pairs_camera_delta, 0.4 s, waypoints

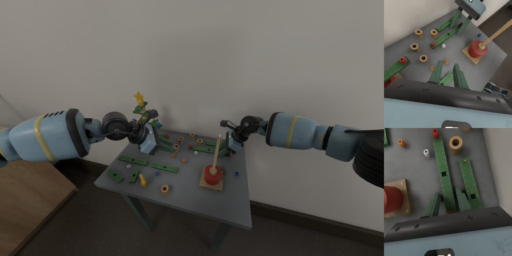R 137 115 633, -48 61 63, 23 -60 77, 38. L -87 74 512, 65 39 65, 38 57 -73, 26. Base. Head 0 38. Camera 1298, 0 -79 -62

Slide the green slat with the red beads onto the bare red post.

R: position x=+0 y=+0 z=+0 rotation rx=+0.0 ry=+0.4 rz=+0.3 grip=-35
